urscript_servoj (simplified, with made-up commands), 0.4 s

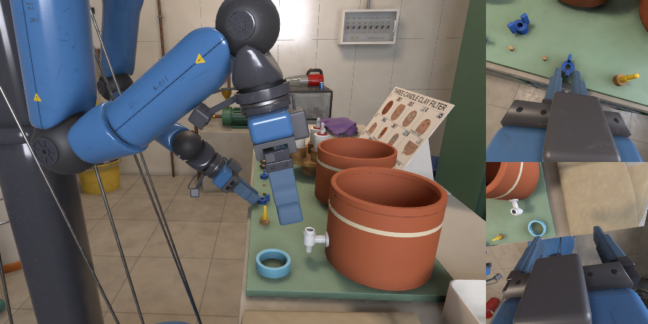R joints 19 -12 139 2 -113 -12, 354 -300 1027, 22 -4 -97, -10 -99 2, 94. L joints -43 -29 102 -46 -44 68, 356 109 835, 74 -1 -67, -2 -100 0, 22. Torso joints 785. Base. Camera 262 -709 1223, 8 94 -33, 100 -9 -1
right: servoj([0.3265, -0.2163, 2.4194, 0.0364, -1.9755, -0.2060])
right: rq_move(0)
left: servoj([-0.7563, -0.5006, 1.7737, -0.8092, -0.7645, 1.1918])
left: rq_move(196)
set_torso([0.785])
set_base([0.000, 0.000, 0.0000])

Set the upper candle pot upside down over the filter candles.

right: servoj([0.2242, -0.1880, 2.4030, 0.0131, -1.9727, -0.1013])
right: rq_move(109)
left: servoj([-0.7799, -0.5351, 1.8451, -0.7916, -0.8065, 1.1768])
set_base([0.000, 0.000, -0.0003])
